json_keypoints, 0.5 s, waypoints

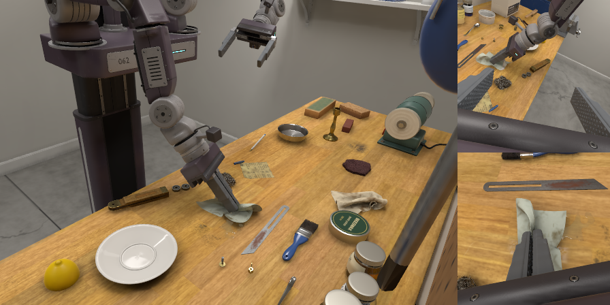R 597 -153 918, 58 22 -78, 35 -94 0, 2. L 382 124 1180, 21 -87 -44, -96 -27 8, 110. Camera 949 -641 1395, -53 69 -49, 77 63 6
{"right": {"points": [527.3, -179.5, 1012.0, 592.9, -142.4, 917.9, 600.9, -163.4, 917.9]}, "left": {"points": [356.4, 229.2, 1232.6, 319.5, 106.4, 1185.7, 444.1, 142.0, 1174.8]}}

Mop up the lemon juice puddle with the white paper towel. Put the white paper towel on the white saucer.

{"right": {"points": [526.8, -218.3, 1010.7, 591.5, -180.4, 916.1, 600.5, -204.2, 916.2]}, "left": {"points": [356.7, 229.1, 1232.4, 319.8, 106.4, 1185.4, 444.4, 141.9, 1174.6]}}
